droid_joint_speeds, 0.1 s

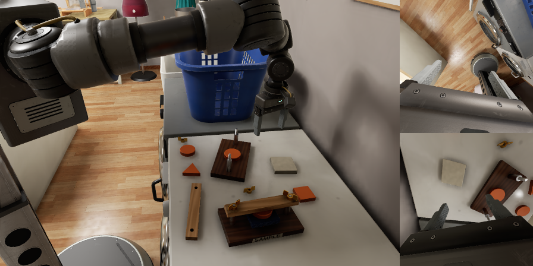R joints 104 35 -128 73 -65 20 -126, 607 -396 983, -1 0 -100, -96 27 1, 87. L joints -18 141 17 100 -70 45 124, 445 480 1266, 0 0 -100, 0 -100 0, 110. Torso joints 804. Base. Camera -47 -789 1450, 56 62 -55, 74 -67 -1

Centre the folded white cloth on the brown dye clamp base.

[-0.45, 0.10, 0.41, -0.51, -0.18, -0.19, -0.02, 0.21, -0.03, -0.03, 0.02, 0.05, 0.03, -0.05, 0.06, 0.00, 0.023, 0.000, 0.000, 0.00]
